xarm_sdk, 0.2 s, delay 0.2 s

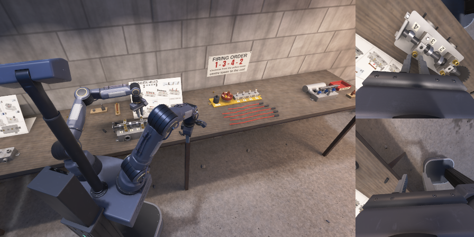R 381 -387 185, 0 0 -100, -100 -1 0, 40. L 535 15 149, -1 0 -100, -88 47 1, 19. Base. Camera -348 -550 1037, 70 22 -68, 28 -96 -2
right.set_servo_cartesian([381.4, -387.4, 185.2, 179.9, 0.1, -89.5])
right.set_gripper_position(306)
left.set_servo_cartesian([535.5, 15.0, 149.1, 179.5, 0.0, -118.2])
left.set_gripper_position(147)
base.move(0.0, 0.0, 0.0)

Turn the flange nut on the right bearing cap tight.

right.set_servo_cartesian([381.5, -387.4, 185.1, 179.9, 0.1, -89.5])
left.set_servo_cartesian([536.4, 13.9, 141.5, 179.9, 0.0, -129.4])
base.move(0.1, 0.0, 0.0)
